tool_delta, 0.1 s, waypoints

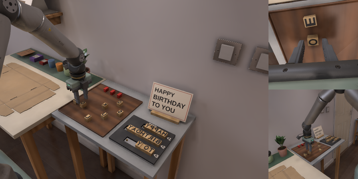R -242 595 803, 0 100 0, 61 0 79, 38. Base. Camera 645, 1 56 83, 100 -2 0

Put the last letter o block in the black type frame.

R500500514501499500500 B500499500
